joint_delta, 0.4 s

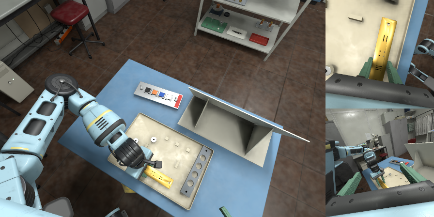R joints 67 42 -34 125 111 -46 142, 422 -40 289, 2 100 -7, 100 -2 -4, 110. L joints 101 60 -97 134 -119 65 16, 374 194 21, 12 -23 -97, -88 -47 0, 39. Torso joints 349. Base. Camera 364 67 783, 26 39 -88, 84 -54 1

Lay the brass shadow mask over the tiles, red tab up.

R500500500500500500501500 L535519505520535514508490 B500500500
